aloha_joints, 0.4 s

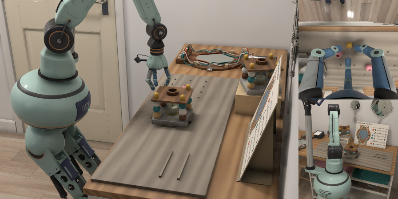R joints -28 26 124 -11 23 -22, 329 183 847, 0 -1 -100, 51 86 -1, 36, tips 0 -26 146, 23 13 146, -23 13 146. Torso joints 268. Base. Camera 832 -1617 1640, -26 87 -42, 96 27 -3
[-0.480, 0.457, 2.172, -0.189, 0.397, -0.388, 0.26, 0.000, -0.026, 0.146, 0.023, 0.013, 0.146, -0.023, 0.013, 0.146, 0.268, 0.000, 0.000, 0.000]

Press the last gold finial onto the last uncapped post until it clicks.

[-0.482, 0.544, 2.164, -0.235, 0.320, -0.338, 0.15, 0.000, -0.019, 0.146, 0.017, 0.010, 0.146, -0.017, 0.009, 0.146, 0.268, 0.000, 0.000, 0.000]
